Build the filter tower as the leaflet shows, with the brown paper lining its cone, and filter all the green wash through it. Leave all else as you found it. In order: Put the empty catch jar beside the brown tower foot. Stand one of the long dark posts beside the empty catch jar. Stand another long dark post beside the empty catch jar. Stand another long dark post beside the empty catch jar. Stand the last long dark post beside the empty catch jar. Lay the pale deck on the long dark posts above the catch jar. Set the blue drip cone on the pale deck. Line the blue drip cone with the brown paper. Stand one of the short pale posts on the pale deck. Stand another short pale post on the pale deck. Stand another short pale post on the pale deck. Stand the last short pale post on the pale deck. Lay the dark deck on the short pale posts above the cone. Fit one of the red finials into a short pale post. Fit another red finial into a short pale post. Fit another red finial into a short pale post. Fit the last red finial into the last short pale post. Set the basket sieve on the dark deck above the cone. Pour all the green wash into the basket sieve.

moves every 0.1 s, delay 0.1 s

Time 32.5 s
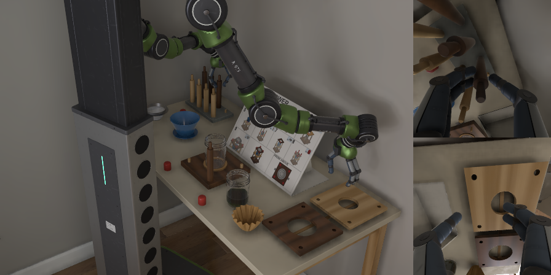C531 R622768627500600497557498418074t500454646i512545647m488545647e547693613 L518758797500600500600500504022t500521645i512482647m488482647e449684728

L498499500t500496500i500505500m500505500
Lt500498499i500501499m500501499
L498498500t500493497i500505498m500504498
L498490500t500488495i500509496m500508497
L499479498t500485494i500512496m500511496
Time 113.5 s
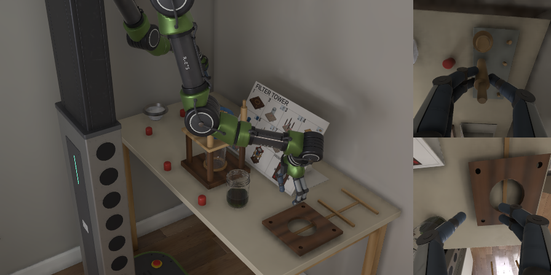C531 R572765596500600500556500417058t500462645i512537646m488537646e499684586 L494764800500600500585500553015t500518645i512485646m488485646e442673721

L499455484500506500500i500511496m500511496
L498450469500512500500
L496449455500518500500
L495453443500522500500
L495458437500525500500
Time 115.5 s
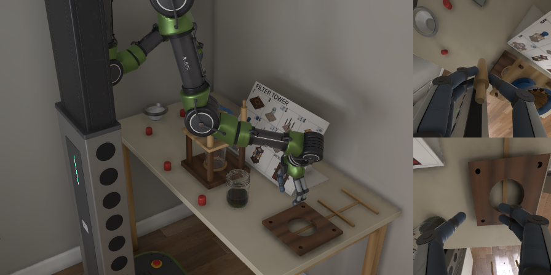C531 R572765596500600500556500417058t500462645i512537646m488537646e499684586 L488715714499600502582502443014t500517645i512485646m488485646e410685671

L495481433499527500500
L494490433499527500500
L495499435499526500500
L495512441499524500500
L496522450499520500500
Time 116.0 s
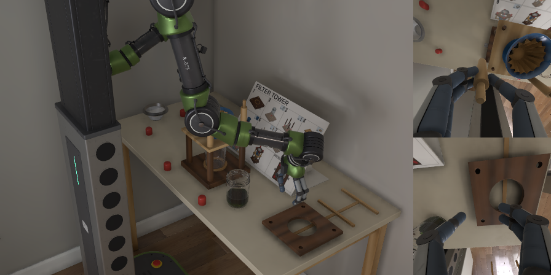C531 R572765596500600500556500417058t500462645i512537646m488537646e499684586 L486709692499600502561502420014t500517645i512485646m488485646e403684671

L497528465499514500500
L498527480499508500500
L498519491
L498511496
hold
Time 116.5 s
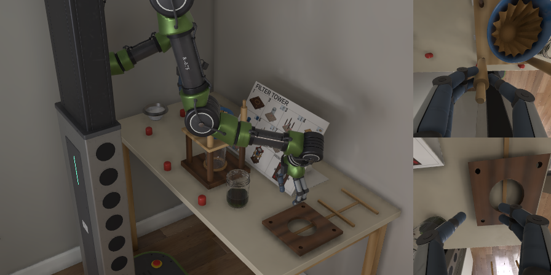C531 R572765596500600500556500417058t500462645i512537646m488537646e500684586 L486718678499600502545502411014t500517645i512485646m488485646e397683672

hold
hold
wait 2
L499500501
L499502502
L499504501
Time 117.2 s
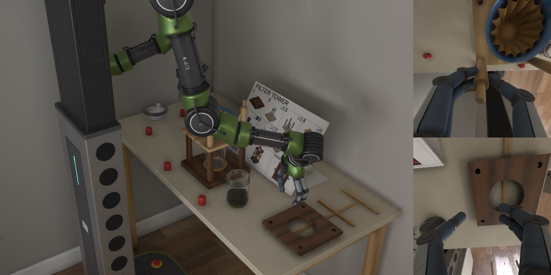C531 R572765596500600500556500417058t500462645i512537646m488537646e499684586 L485719678499600501545502410014t500517645i512485646m488485646e396683672

L499505501
L499506500
L499506500
L499507500
L499507500
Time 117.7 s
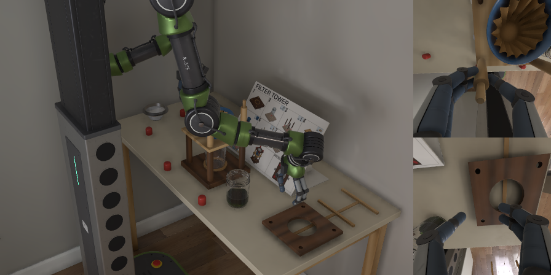C531 R572765596500600500556500417058t500462645i512537646m488537646e499684586 L486721678499600501545502411014t500517645i512485646m488485646e396683672

L499506500
L499506500
L499506500
L498507500
L498507500
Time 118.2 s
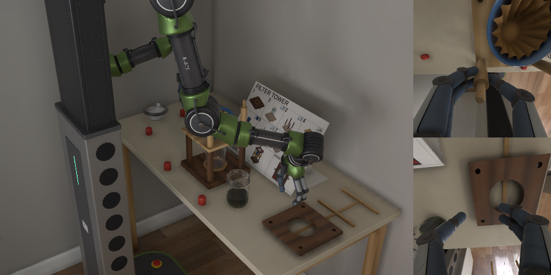C531 R572765596500600500556500417058t500462645i512537646m488537646e499684586 L486724678499600501545502410014t500517645i512485646m488485646e396683672

hold
L499503499
hold
hold
L499501500
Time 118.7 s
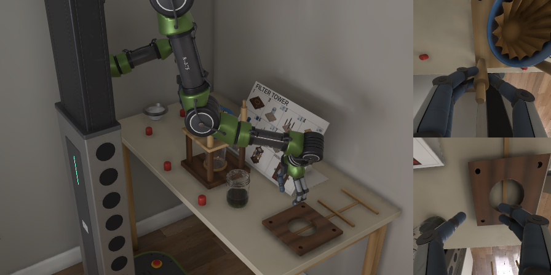C531 R572765596500600500556500417058t500462645i512537646m488537646e500684586 L486725678499600501545502411014t500517644i512485646m488485646e395683672

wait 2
Lt500494498i500506498m500506498
L498500500t500500501i500501500m500501500
Lt500502500i500498500m500498500
L498498500t500503500i500497500m500497500
L499491500t500503499i500496500m500496500
L499481500t500506500i500492500m500492500
L499471500
L499464501t500503501i500495500m500495500
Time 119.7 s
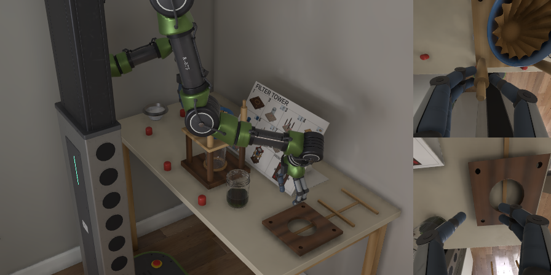C531 R572765596500600500556500417058t500462645i512537646m488537646e500684586 L485723678499600501544502410024t500522645i512481647m488481647e396683672

L499459507500498499500
L499457516501495499500
L499462534503490498500
L500470550505485497500
L500485564506481497500
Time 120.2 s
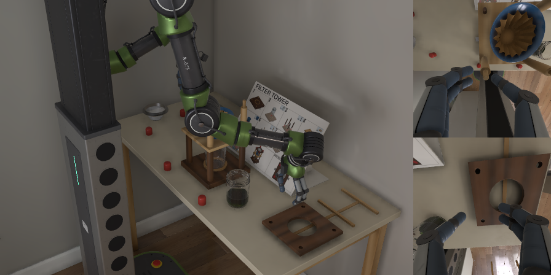C531 R572765596500600500556500417058t500462645i512537646m488537646e500684586 L486708684501600503550502413032t500525646i512476647m488476647e402684671

L499498570506479497500
L498509573506479497500
L498517573506479497500
L497522573506480498500
L498523573506480498500t500502500i500498500m500498500
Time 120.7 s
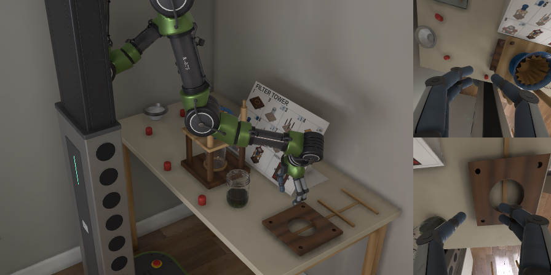C531 R572765596500600500556500417058t500462645i512537646m488537646e499684586 L486707708503600509569504428032t500525646i512476647m488476647e407685670

L498524573505480498500
L499524573505480497500t500502500
L499524573505479497500
L499524573506479497500
L498524573506479498500
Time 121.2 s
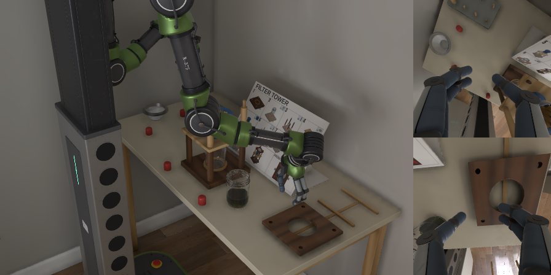C531 R572765596500600500556500417058t500462645i512537646m488537646e499684586 L486716736503599515586505449035t500527646i512474647m488474647e416686674

L498524573506480498500
L499525572506480498500
L499525572506480498500
L500525572506480497500
L499525572506480497500
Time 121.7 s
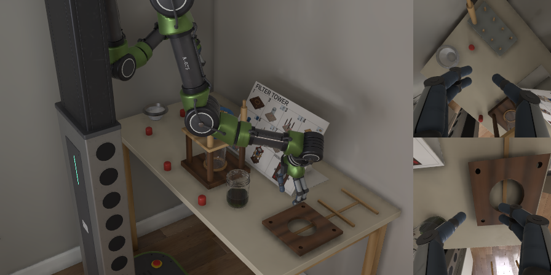C531 R572765596500600500556500417058t500462645i512537646m488537646e499684586 L486725763500597522596506474036t500527646i512474647m488474647e423686684

L499525572506480497500
L500527571506480497500
L500529570506481497500
L500532567506482497500
L500533560506485498500
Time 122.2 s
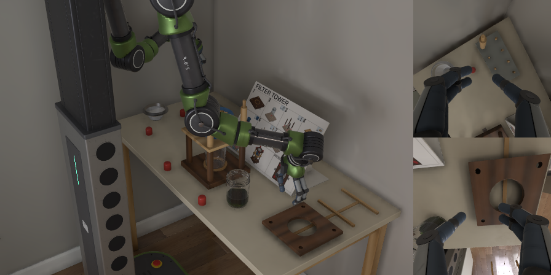C531 R572765596500600500556500417058t500462645i512537646m488537646e499684586 L486735791497596528600503500036t500527646i512474647m488474647e430683699

L500532551505488498500
L500529538504492499500
L499524525503495499500
L499516514
hold
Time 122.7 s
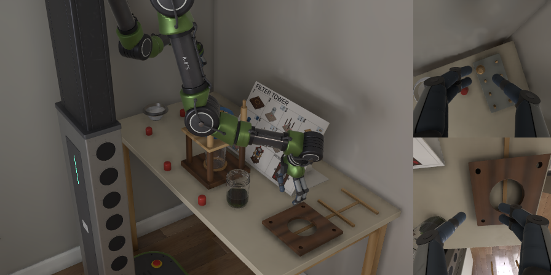C531 R572765596500600500556500417058t500462645i512537646m488537646e499684586 L486748811494594533599500516036t500527646i512474647m488474647e436678713

hold
hold
hold
R500508503500501500500 L500509498
R502516507500502500500 L500519498
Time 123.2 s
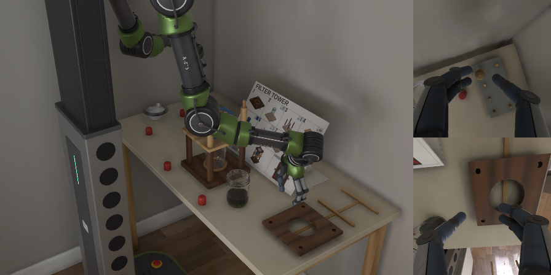C531 R572765596500600500556500417058t500462645i512537646m488537646e499684586 L486749812494594533599500516036t500527646i512474647m488474647e436677714

R506523517500504500500 L499531498
R511524525500505500500 L499536499t500495500i500505500m500504500
R519516527500505500500 L499535499m500505500
R525506522500503500500 L499530499t500495500i500505500m500505500
R525495507500499500500 L499519499t500495500i500505500m500505500
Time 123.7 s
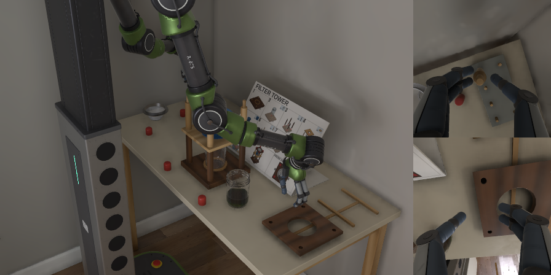C531 R576773603499600500551500414058t500462645i512537646m488537646e505683587 L486761812494594533599500516028t500523646i512478647m488477647e438676717

R518489493500496499500 Lt500495500i500505500m500505500
R502492480500495499500 Lt500495500i500505500m500505500
R487500474500495499500 Lt500495500i500505500m500505500
R476513476500497500500 Lt500499500i500506500m500505500
R473522482 Lt500496499i500503499m500503499
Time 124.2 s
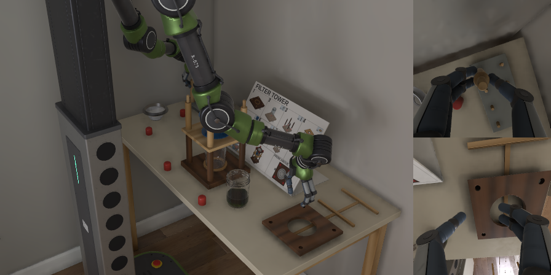C531 R579771600500600500555500417058t500462645i512537646m488537646e510681586 L486765812494594534599500516018t500518646i512483647m488483647e439674719

R478525490500500500500 Lt500490496i500507497m500507497
R485524495 L500498500t500484493i500510496m500510496
R493516498 L500490500t500484493i500511496m500511496
L500480498t500484493i500512495
L501467493500501500500t500485494m500512496
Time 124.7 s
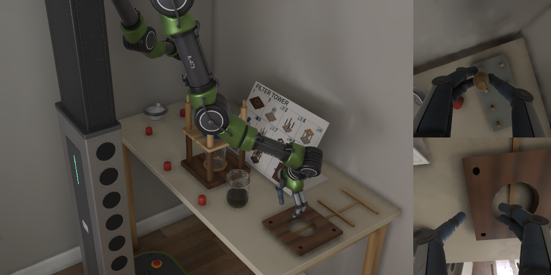C531 R573779597500600500556500417058t500462645i512537646m488537646e506682585 L486764812494594533599500516015t500516645i512484647m488484647e439674719

L503456484500502500500
L506451470500503500500
L510450457500505500500
L513454446500506500500
L515458439500507500500
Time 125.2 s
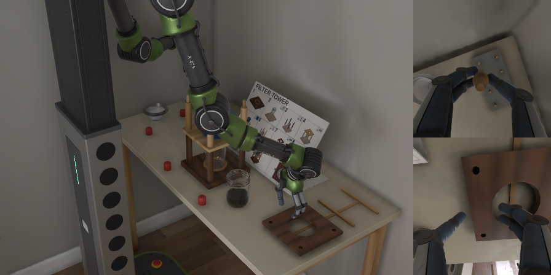C531 R572780596500600500555500417058t500462645i512537646m488537646e507682585 L489748803496594534599500513015t500516645i512484647m488484647e435680708

L516463435500508501500
L516467433500508501500
L516469432500509501500
L517471431500508500500
L517471431500508500500
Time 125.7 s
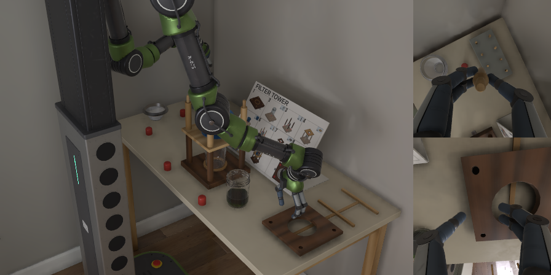C531 R573780596500600500555500417058t500462645i512537646m488537646e507682585 L495734779498594535600501502015t500516645i512484647m488484647e428685690

L517471431499508500500
L517471432499508500500
L517472431499509500500
L517472431500509500500
L517473431500509500500
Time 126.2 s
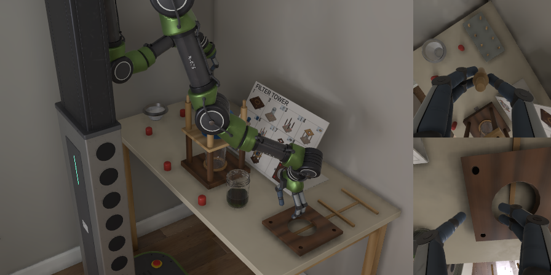C531 R573780596500600500555500417058t500462645i512537646m488537646e507682585 L502723752502594534600501491015t500516645i512484647m488484647e420686679

L517473431500508500500
L517474431499508500500
L517475430499509500500
L517479430499509500500
L517486429499509500500
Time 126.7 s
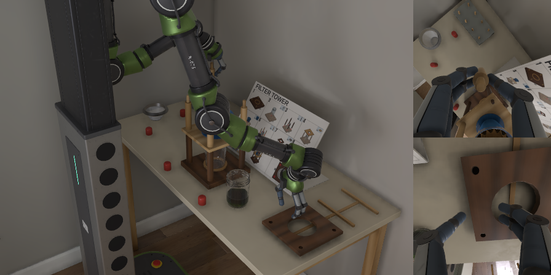C531 R573780596500600500555500417058t500462645i512537646m488537646e507682585 L509713726506594534598501480015t500516645i512484647m488484647e414686675

L517494430499509500500
L515507437499508500500
L512517448500507500500
L508524465
L504523480
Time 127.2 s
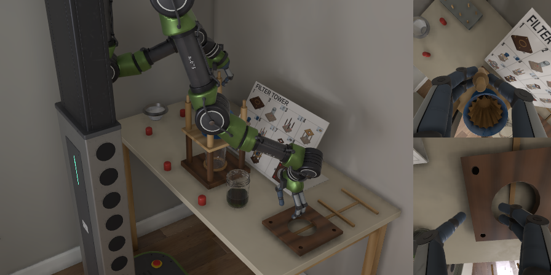C531 R573780596500600500555500417058t500462645i512537646m488537646e507682585 L516715701509594534595502469015t500516645i512484647m488484647e411686677

L501517491
hold
L499504499
hold
hold
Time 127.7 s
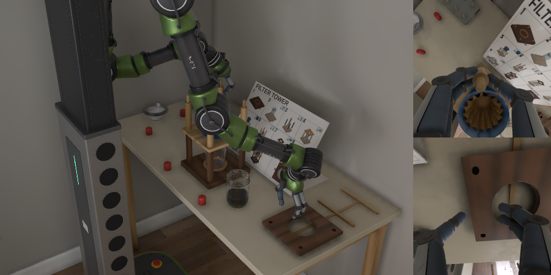C531 R573780596500600500555500417058t500462645i512537646m488537646e507682585 L516719698509594534595502469015t500516645i512484647m488484647e410685677

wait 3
L498499500
hold
hold
L498500500499500500500
L498500501498500500500t500486495i500513495m500513495
L498500501497500501500
hold
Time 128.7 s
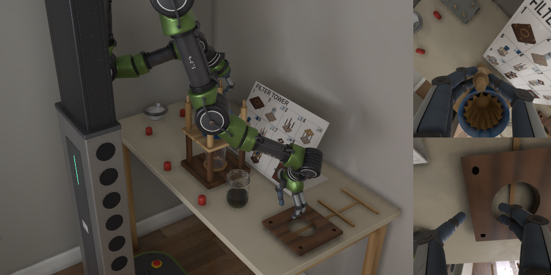C531 R573780596500600500555500417058t500462645i512537646m488537646e507682585 L516719698509594532595502469015t500516645i512484647m488484647e410685677

L499501500498500501500
L499503500
L499505500499500500500
L499506500
L499506500
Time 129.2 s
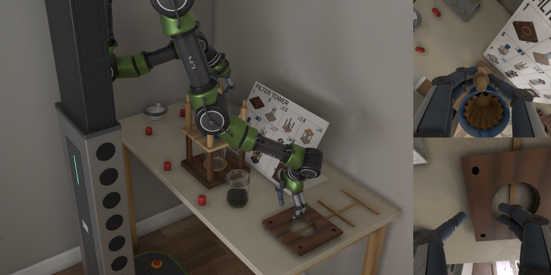C531 R573780596500600500555500417058t500462645i512537646m488537646e507682585 L516720698508595530595502469015t500516645i512484647m488484647e411685677

L499506500
L498506500
L498508500
L499499500
L499499500
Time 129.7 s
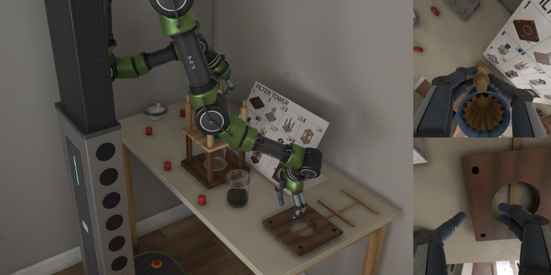C531 R573780596500600500555500417058t500462645i512537646m488537646e507682585 L516722698509595530595501469014t500516645i512485646m488485646e410685677

hold
L499499501
hold
hold
L497495500
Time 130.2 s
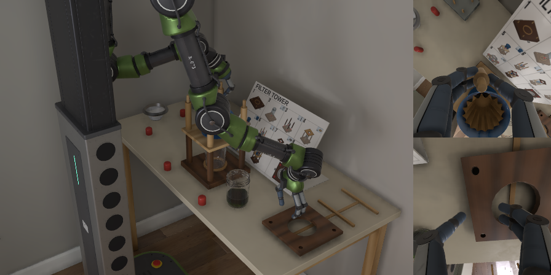C531 R573780596500600500555500417058t500462645i512537646m488537646e507682585 L516722698508595530595502469014t500516645i512485646m488485646e411686677

L498491500
L498491500
hold
hold
hold
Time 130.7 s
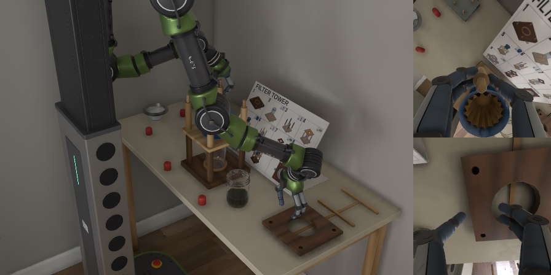C531 R573780596500600500555500417058t500462645i512537646m488537646e507682585 L516719698508595530595502469014t500516645i512485646m488485646e411685677

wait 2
L499501500499500499500
L500502500
L499504500
L499505500
L499506500
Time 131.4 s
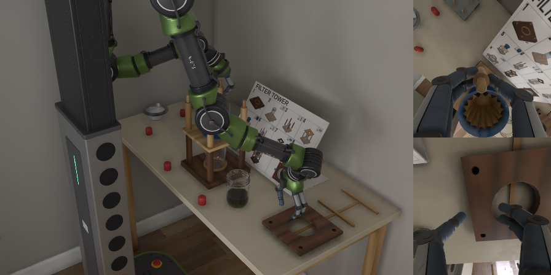C531 R573780596500600500555500417058t500462645i512537646m488537646e507682585 L516720698509595529595501469014t500516645i512485646m488485646e410685677

L499507500
L499507500
L499506499
L499506499
L499506500
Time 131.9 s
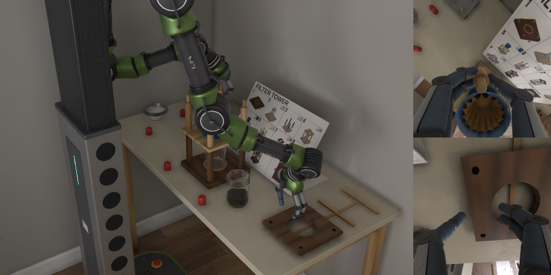C531 R573780596500600500555500417058t500462645i512537646m488537646e507682585 L516723698509595529595501469014t500516645i512485646m488485646e410685677

L498507500
L498507500
L498506500
L499505500
hold
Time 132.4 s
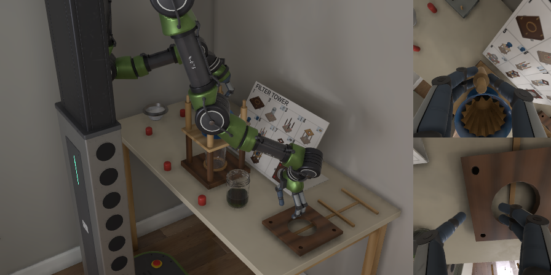C531 R573780596500600500555500417058t500462645i512537646m488537646e507682585 L516725698509595529595501469014t500516645i512485646m488485646e410685677

hold
hold
R499508501 Lt500489496i500509497m500508497
R498517501t500504500i500496500m500496500 L498500500t500496499i500503499m500503499
R498523501t500505500i500495500m500495500 Lt500501500i500499500m500499500
R498523501 L498499500t500502500i500498500m500498500
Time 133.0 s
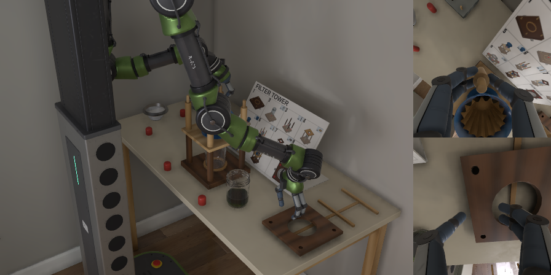C531 R573782596500600500555500417057t500463645i512536646m488537646e508682585 L516726698509595529595500469015t500516645i512484646m488484646e410685677

R499516500t500505500i500495500m500495500 L499491500t500503500i500497500m500497500
Rt500505500i500496500m500495500 L499481501t500504500i500496500m500496500
R499503500i500495500m500495500 L499470501t500507500i500494500m500493500
Rt500499500i500496500m500495500 L497463502m500495500
Rt500505499 L492458502499501500500
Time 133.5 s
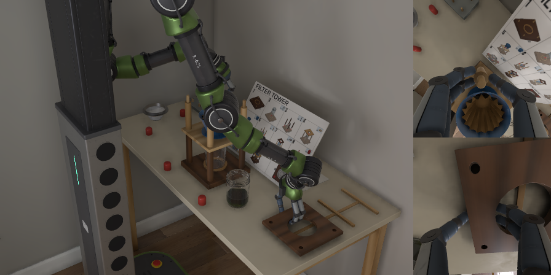C531 R572788597500600500555500417044t500469645i512530646m488530646e513680585 L516720698509595529595500469028t500523646i512478647m488478646e411685677

Rt500518495i500488497m500488497 L483457503498502501500t500501500
Rt500529489i500479494m500480494 L465465505495503502500
R498498500t500532487i500476492m500476492 L448477506493504503500
R499489500i500475492m500475492 L435497505492504504500
R498477502 L430515503492505504500t500504500i500496500m500495500
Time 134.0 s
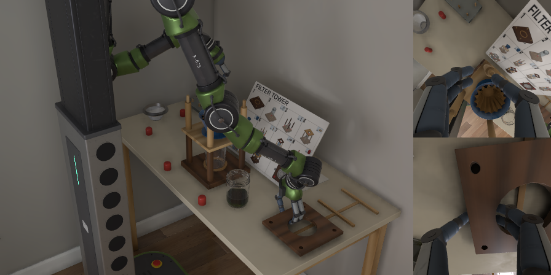C531 R572788597500600500555500417040t500471644i512529646m488529646e513680585 L509708700509596525594500466032t500525646i512476647m488476646e408685676

R493460508 L431530501493505504500t500506500i500494500m500494500
R487447515t500529489 L433539499494504503500m500494500
R480438525 L437545496494504503500
R475435532 L441550491495504503500
R470436538 L446554484495505502500
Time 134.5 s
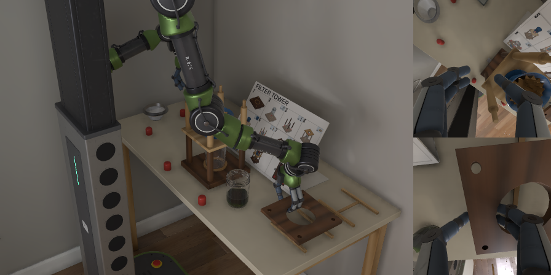C531 R570775600500600500555500417040t500472644i512529646m488529647e501684586 L483717700505599516592501460043t500531646i512471647m488471646e387679663

R468438540 L452556478495506502500
R467440542 L459559472495507501500
R467441543 L466561467495507501500
R466441544 L474563464495507502500
R466442544 L483565463495507502500
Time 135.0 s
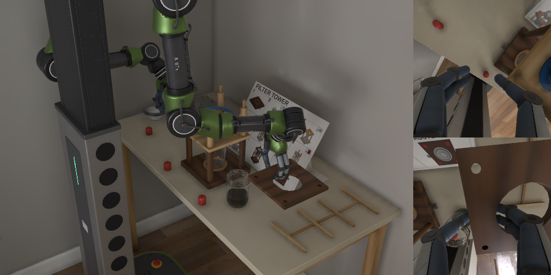C531 R559751615500600500555500417040t500472644i512529646m488529647e484686587 L465739692504600508588501453044t500531646i512470647m488470646e375670651

R466442544 L494566464495507502500
R466443544501501500500 L503566466495507502500
R466443545 L509562470496506502500
R466444545 L509556474496504502500
R466444545 L505545481497503501500
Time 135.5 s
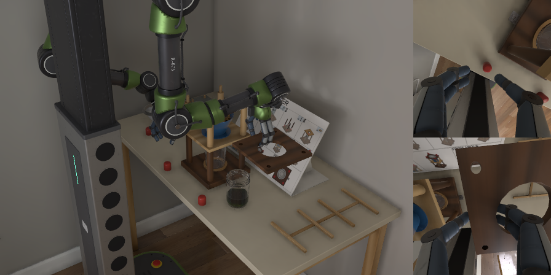C531 R546729632500600500555500416040t500472644i512529646m488529647e477686585 L463764679501600502584500445044t500531646i512470647m488470646e373672663

R464446545500499500500 L501534487
R463448547 L498521492
R461451549500498500500 L498511496
R458457552
R455464554500499501500
